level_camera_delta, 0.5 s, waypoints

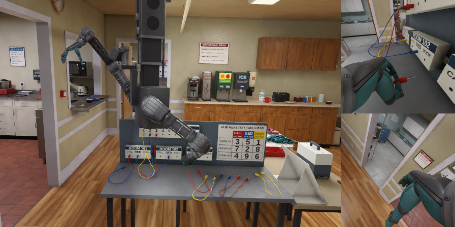R -669 2 1760, 0 100 0, -94 0 -35, 96, tips 15 -12 123, 21 106 124, 4 106 125, -13 107 122. L 135 743 1792, -5 87 49, 99 0 12, 2, tips 18 -35 105, 19 -60 107, 6 -45 62, -10 -43 55. Base. Camera 812, 0 19 98, 100 -3 0

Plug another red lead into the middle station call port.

R500500500 L375466518500509501498t501491497i501509496m500500500r500500500 B500500500
